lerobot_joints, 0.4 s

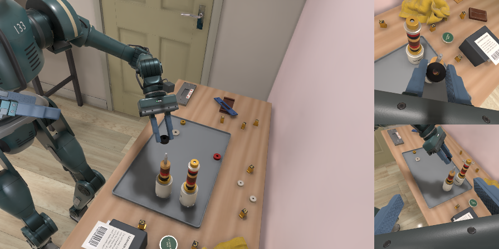R joints 58 46 -24 131 -86 79 -14, 378 -88 429, 31 77 -56, 94 -17 28, 110. L joints 43 45 -39 114 -124 69 12, 530 150 239, 57 -43 -70, -60 -80 0, 29. Torso joints 415. Base. Camera 804 -300 758, -31 69 -66, 86 49 10
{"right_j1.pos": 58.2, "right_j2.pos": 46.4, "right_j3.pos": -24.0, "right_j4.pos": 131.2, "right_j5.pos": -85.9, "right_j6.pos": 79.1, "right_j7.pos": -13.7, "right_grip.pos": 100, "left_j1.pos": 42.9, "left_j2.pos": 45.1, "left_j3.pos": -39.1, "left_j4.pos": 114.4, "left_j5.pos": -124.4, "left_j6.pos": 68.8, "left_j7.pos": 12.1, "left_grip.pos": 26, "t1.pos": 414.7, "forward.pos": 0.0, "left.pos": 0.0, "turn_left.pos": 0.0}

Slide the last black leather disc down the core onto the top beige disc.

{"right_j1.pos": 58.3, "right_j2.pos": 46.4, "right_j3.pos": -24.1, "right_j4.pos": 131.2, "right_j5.pos": -86.0, "right_j6.pos": 79.1, "right_j7.pos": -13.6, "right_grip.pos": 100, "left_j1.pos": 45.7, "left_j2.pos": 40.1, "left_j3.pos": -41.3, "left_j4.pos": 109.8, "left_j5.pos": -126.8, "left_j6.pos": 69.3, "left_j7.pos": 12.0, "left_grip.pos": 21, "t1.pos": 414.7, "forward.pos": 0.0, "left.pos": 0.0, "turn_left.pos": 0.0}
